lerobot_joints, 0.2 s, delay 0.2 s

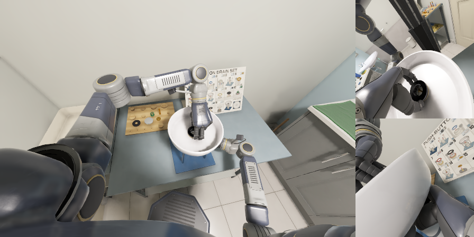R joints 58 10 -63 85 92 -74 -3, 404 5 138, -42 90 -14, 91 42 0, 14, tips 15 27 124, 15 67 125, 7 46 63, -10 42 56, -22 42 51. L joints 14 86 -87 71 122 -97 -97, 404 7 214, 0 0 -100, 92 39 0, 49, tips 15 -15 124, 24 -79 125, 6 -78 125, -10 -43 56, -22 -42 51. Torso joints 630. Base. Head 13 52. Camera 107 17 665, 60 14 -79, 23 -97 0
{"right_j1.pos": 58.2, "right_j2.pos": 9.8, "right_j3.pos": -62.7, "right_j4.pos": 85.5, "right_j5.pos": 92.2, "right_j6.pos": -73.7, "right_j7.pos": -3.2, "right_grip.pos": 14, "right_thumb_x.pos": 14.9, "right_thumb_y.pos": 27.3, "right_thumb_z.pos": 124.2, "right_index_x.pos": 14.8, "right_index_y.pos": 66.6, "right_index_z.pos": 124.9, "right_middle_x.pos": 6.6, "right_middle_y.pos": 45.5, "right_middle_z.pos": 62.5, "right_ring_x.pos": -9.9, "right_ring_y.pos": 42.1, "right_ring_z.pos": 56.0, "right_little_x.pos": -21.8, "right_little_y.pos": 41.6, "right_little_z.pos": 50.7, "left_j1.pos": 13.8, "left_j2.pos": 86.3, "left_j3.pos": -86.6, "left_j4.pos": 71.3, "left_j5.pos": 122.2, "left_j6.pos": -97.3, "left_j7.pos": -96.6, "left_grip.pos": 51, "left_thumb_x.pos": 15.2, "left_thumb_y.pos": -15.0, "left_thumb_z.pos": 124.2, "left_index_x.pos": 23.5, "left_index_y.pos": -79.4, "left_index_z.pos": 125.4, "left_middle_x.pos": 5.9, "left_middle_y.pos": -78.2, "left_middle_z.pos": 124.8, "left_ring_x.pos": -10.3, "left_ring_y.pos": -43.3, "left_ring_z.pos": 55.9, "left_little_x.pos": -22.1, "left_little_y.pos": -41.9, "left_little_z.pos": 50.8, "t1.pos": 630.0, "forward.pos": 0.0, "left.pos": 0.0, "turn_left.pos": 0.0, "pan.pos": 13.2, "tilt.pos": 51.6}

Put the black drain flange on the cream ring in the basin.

{"right_j1.pos": 58.2, "right_j2.pos": 9.9, "right_j3.pos": -62.7, "right_j4.pos": 85.5, "right_j5.pos": 92.3, "right_j6.pos": -73.7, "right_j7.pos": -3.1, "right_grip.pos": 0, "right_thumb_x.pos": 19.2, "right_thumb_y.pos": 64.6, "right_thumb_z.pos": 108.0, "right_index_x.pos": 21.9, "right_index_y.pos": 31.2, "right_index_z.pos": 108.2, "right_middle_x.pos": 6.6, "right_middle_y.pos": 44.8, "right_middle_z.pos": 63.4, "right_ring_x.pos": -10.4, "right_ring_y.pos": 41.6, "right_ring_z.pos": 56.7, "right_little_x.pos": -21.5, "right_little_y.pos": 41.6, "right_little_z.pos": 50.5, "left_j1.pos": 7.3, "left_j2.pos": 87.2, "left_j3.pos": -87.6, "left_j4.pos": 66.0, "left_j5.pos": 120.7, "left_j6.pos": -106.2, "left_j7.pos": -110.1, "left_grip.pos": 54, "left_thumb_x.pos": 15.2, "left_thumb_y.pos": -12.6, "left_thumb_z.pos": 124.3, "left_index_x.pos": 23.7, "left_index_y.pos": -81.8, "left_index_z.pos": 125.5, "left_middle_x.pos": 5.9, "left_middle_y.pos": -80.7, "left_middle_z.pos": 124.8, "left_ring_x.pos": -10.4, "left_ring_y.pos": -43.5, "left_ring_z.pos": 55.7, "left_little_x.pos": -21.7, "left_little_y.pos": -41.9, "left_little_z.pos": 50.7, "t1.pos": 629.5, "forward.pos": 0.0, "left.pos": 0.0, "turn_left.pos": 0.0, "pan.pos": 13.2, "tilt.pos": 51.6}
